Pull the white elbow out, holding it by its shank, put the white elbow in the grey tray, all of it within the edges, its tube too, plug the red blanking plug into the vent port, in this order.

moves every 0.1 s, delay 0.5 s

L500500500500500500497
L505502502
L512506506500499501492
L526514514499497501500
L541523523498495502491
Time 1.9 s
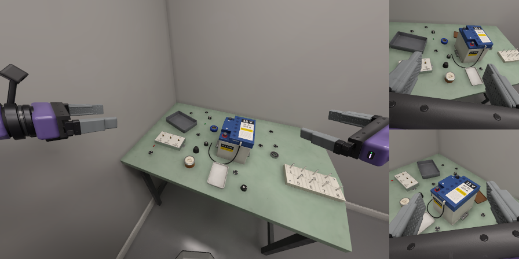C541 R584555319467531589587474541094e631595216 L441553326566537566572494431094e367586239

L553529530498494502500
L560533533498494503491
L562533531498494502500
L564534528498494502493
L565534524498493502500
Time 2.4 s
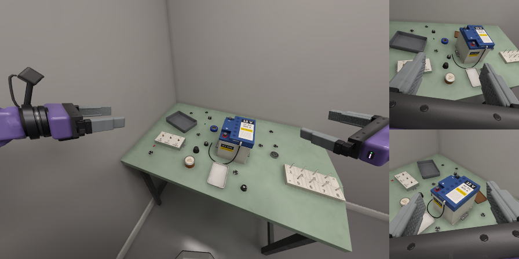C541 R584555319467531589587474541094e631595216 L447556330564538567574494433074e367584241

L567534519498493503494
L569533514498493503500e552460566
L570533509499494502494
L571532504499494502500
L571531499499493502495
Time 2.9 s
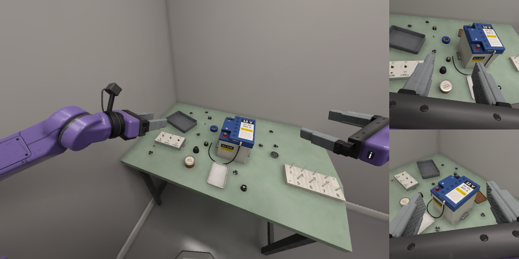C541 R584555319467531589587474541094e631595216 L473570343556544571580495440058e370564259

L571531495498493502500
L571531493498493502494
L571531493498494502500
L571531493498494502495
L570532494498494502500
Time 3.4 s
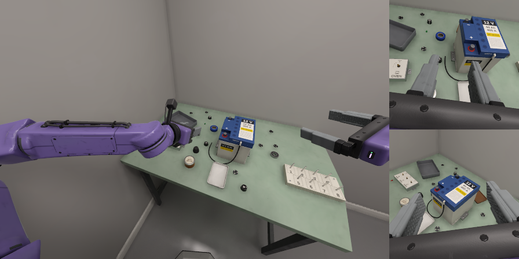C541 R584555319467531589587474541094e631595216 L504585348546548574586497448041e393546287

L568535497498494502497
L556537504499495502500
L540540515
L522535519500499500500
L510527518
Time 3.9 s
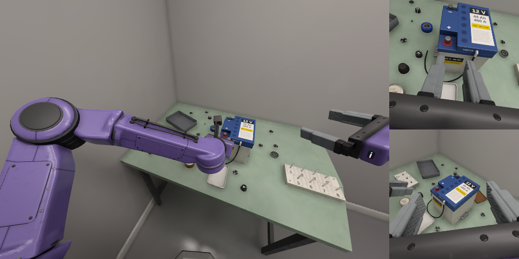C541 R584555319467531589587474541094e631595216 L535599345537553577590499457030e431543303

L503514511
L501506505
hold
hold
hold
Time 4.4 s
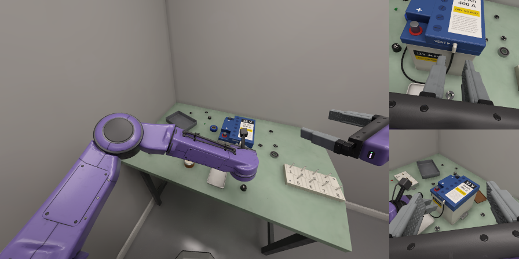C541 R584555319467531589587474541094e630595216 L554615349531555578593500463027e458553305

hold
hold
L502507506499500500497
L504513512498500501495
L507520518
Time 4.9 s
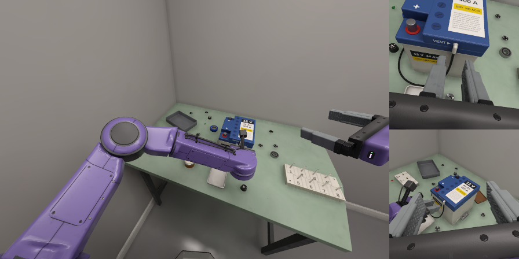C541 R584555319467531589587474541094e631595216 L555618351532555578593500462027e460556306

L507520520498499501500
L507516518
L505508515
L504502510
L502500506500501500497
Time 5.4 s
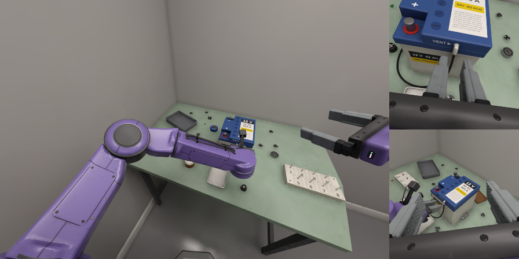C541 R584555319467531589587474541094e631595216 L556620354531556577593500463022e461558306

L501500503500501500497
L500500501500500500481
hold
hold
hold
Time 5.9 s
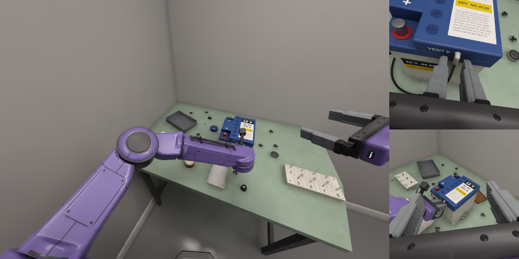C541 R584555319467531589587474541094e631595216 L559625361530557576593500463021e465565306

hold
L498500497
L496500493
L494500488
L492499483
L489496475
L488489471
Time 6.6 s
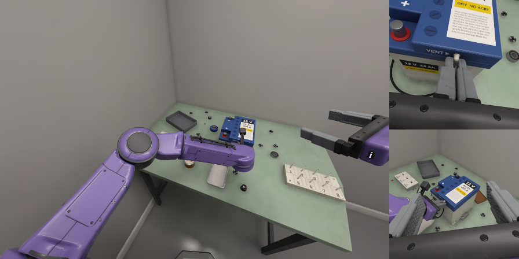C541 R584555319467531589587474541094e631595216 L559625361530557576593500463006e465565306

L491471477
L495451485
L496434492e486461491
L495426495
L490423498500497500500
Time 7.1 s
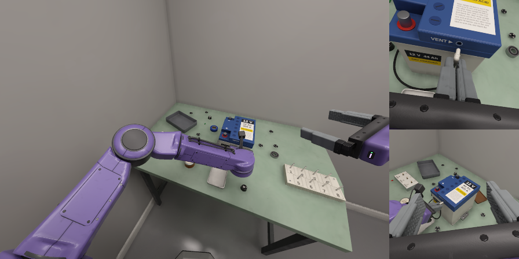C541 R584555319467531589587474541094e631595216 L557625355530557576593500463006e463563307

L485423501500493500500
L479424505500489500500
L474427507500487500500
L464431507500486500500
L454438505500485500500
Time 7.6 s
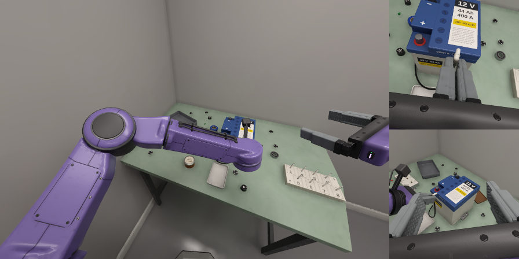C541 R584555319467531589587474541094e631595216 L553601349530557576593500463007e457549304

L442450501499484500500
L432463497498485500500
L425477494497485500500
L421486492496486500500
L420492490496486500500
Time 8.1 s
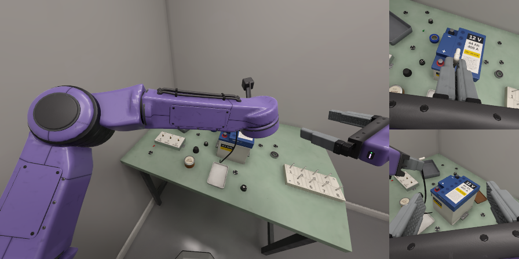C541 R584555319467531589587474541094e630595215 L542569351517557580598500479007e450534297

L420493490497487500500
L420493489497487500500
L420493489497487500500
L421493489496486500500
L421493489496486500500
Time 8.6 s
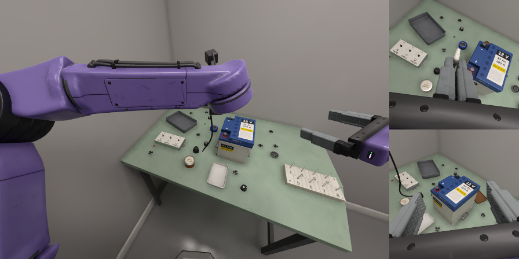C541 R584555319467531589587474541094e631595215 L512556349500560580600499501007e432525290

L421493489497486500500
L422493489497487501500
L430494490497488501500
L440495491497490500500e470519480
L457496494498492500500e479517489
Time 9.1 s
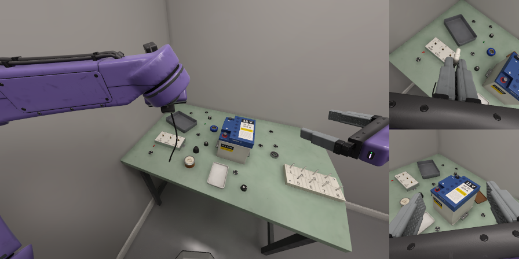C541 R584555319467531589587474541094e631595216 L477553345486563576598498519007e407525279

L471498496e486514495
L485499499499497501500e494506498
hold
hold
hold
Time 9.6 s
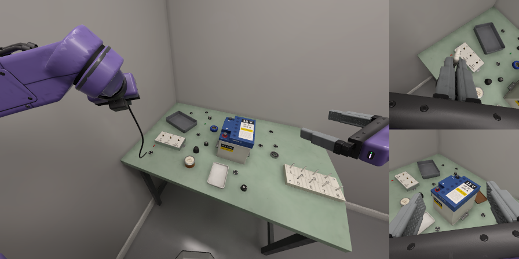C541 R584555319467531589587474541094e631595216 L446550341474567570593499536007e389532267

hold
hold
hold
hold
hold
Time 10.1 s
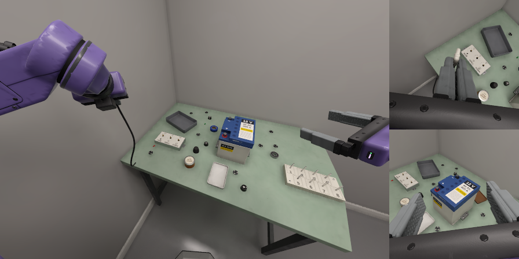C541 R584555319467531589587474541094e631595215 L441549340471567568592500539007e385535265

hold
hold
hold
hold
hold
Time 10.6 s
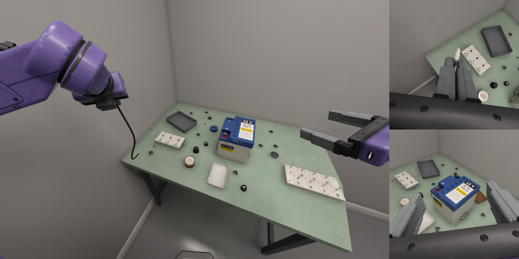C541 R584555319467531589587474541094e631595215 L441549340471567568592500539007e385535265

hold
hold
hold
hold
hold
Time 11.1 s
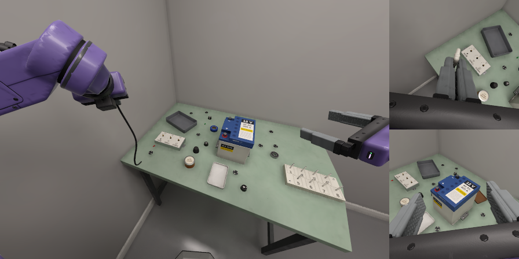C541 R584555319467531589587474541094e631595215 L441549340471567568592500539007e385535265

hold
hold
hold
hold
hold
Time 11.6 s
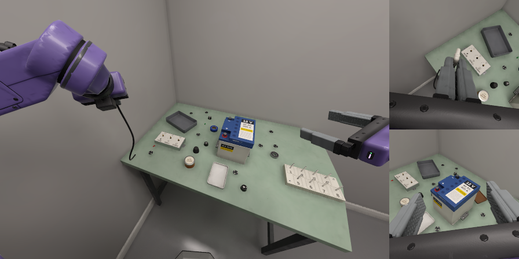C541 R584555319467531589587474541094e631595215 L441549340471567568592500539007e385535265

hold
hold
hold
hold
hold
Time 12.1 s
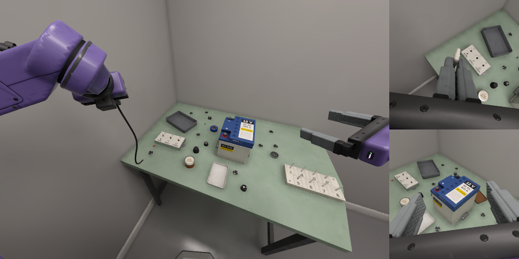C541 R584555319467531589587474541094e631595215 L441549340471567568592500539007e385535265

hold
hold
hold
hold
hold
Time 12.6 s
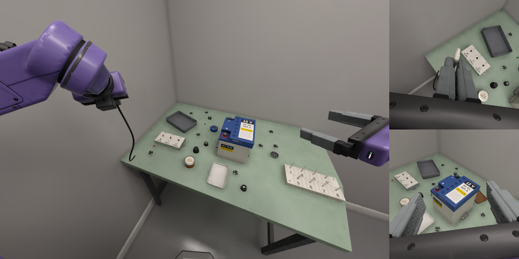C541 R584555319467531589587474541094e631595215 L441549340471567568592500539007e385535265

hold
hold
hold
hold
hold
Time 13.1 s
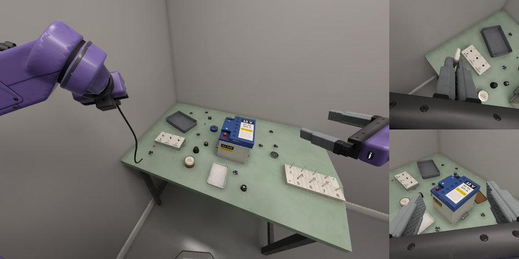C541 R584555319467531589587474541094e631595215 L441549340471567568592500539007e385535265

hold
hold
hold
hold
hold
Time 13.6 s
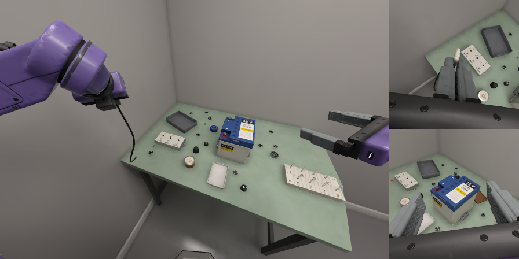C541 R584555319467531589587474541094e631595215 L441549340471567568592500539007e385535265

hold
hold
hold
hold
hold
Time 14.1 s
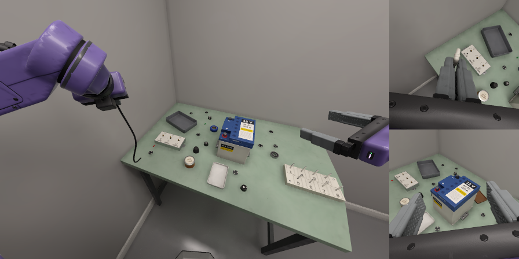C541 R584555319467531589587474541094e631595215 L441549340471567568592500539007e385535265

hold
hold
hold
hold
hold
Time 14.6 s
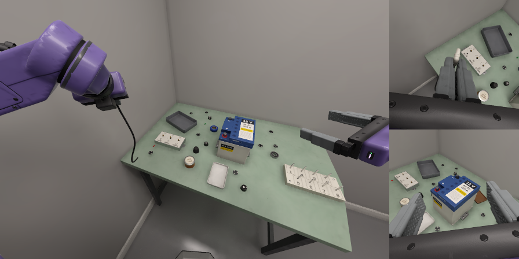C541 R584555319467531589587474541094e631595215 L441549340471567568592500539007e385535265

B505500494
B515500481
B529499463
R502502505 L502502506 B542498447
R503503506 B553497435
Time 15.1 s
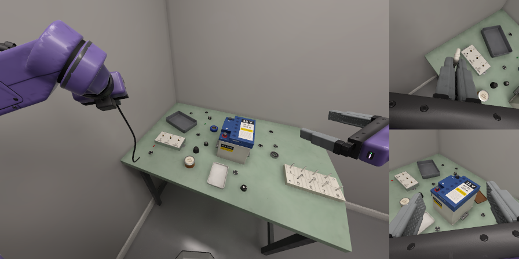C541 R584555319467531589587474541094e631595215 L441549340471567568592500539007e385535265

L504502506 B558496429
B559496427
B556497431
B550497440
B540498451
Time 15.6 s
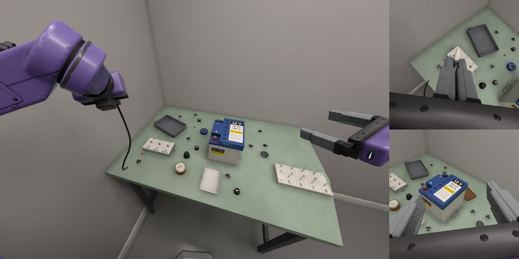C541 R584555319467531589587474541094e631595217 L441549340471567568592500539007e385535261

B526499468
L498499496501500500500 B512500487
R498497495
R497497494 L496497493
hold
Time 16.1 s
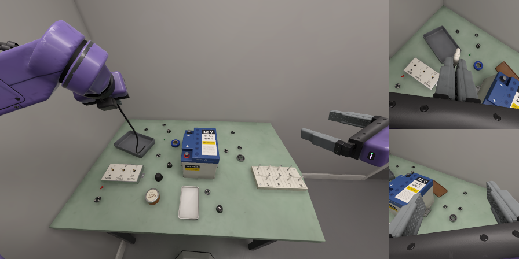C541 R584555319467531589587474541094e630595215 L441550340471567568592500539007e384535260

hold
hold
hold
hold
hold
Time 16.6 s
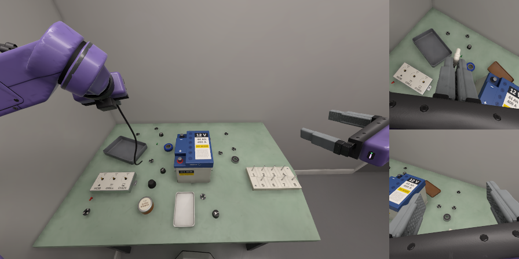C541 R584555319467531589587474541094e631595216 L441549340471567569592500539007e386535266

L500500499
hold
hold
hold
hold
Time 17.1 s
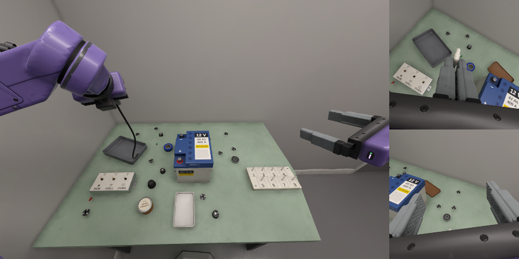C541 R584555319467531589587474541094e631595216 L441549340471567568592500539007e385535265

hold
hold
hold
hold
hold
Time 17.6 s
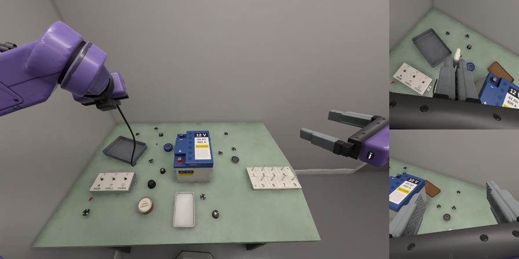C541 R584555319467531589587474541094e631595215 L441550340471567568592500539007e385535265

hold
hold
hold
hold
hold
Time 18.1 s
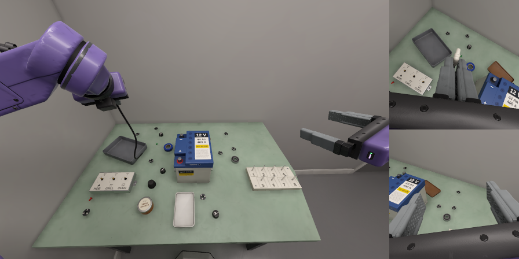C541 R584555319467531589587474541094e631595215 L441550340471567568592500539007e385535265

hold
hold
hold
hold
hold
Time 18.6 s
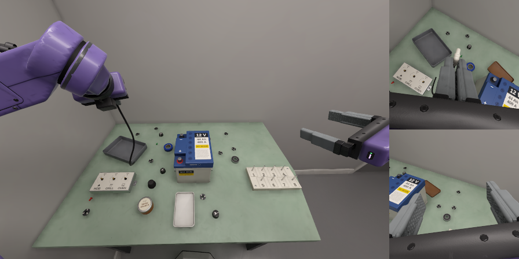C541 R584555319467531589587474541094e631595215 L441549340471567568592500539007e385535265

hold
hold
hold
hold
hold
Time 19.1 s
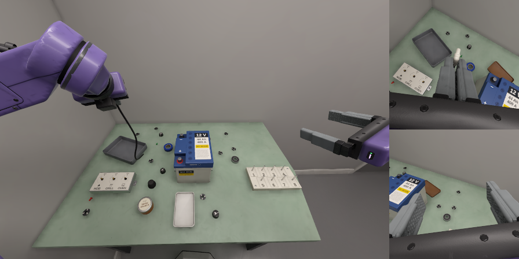C541 R584555319467531589587474541094e631595215 L441549340471567568592500539007e385535265

hold
hold
hold
hold
hold
